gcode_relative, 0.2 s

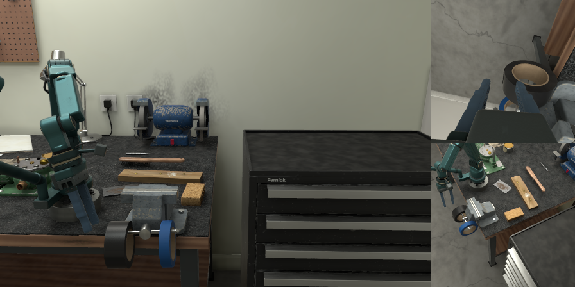R 160 -241 96, 32 -10 -94, -9 99 -14, 39. Camera 521 -980 511, -9 96 -28, 100 10 0

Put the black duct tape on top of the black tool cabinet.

G91 G1 X2.9 Y3.7 Z-28.1 A0.0 B-0.5 C0.0 S39.0
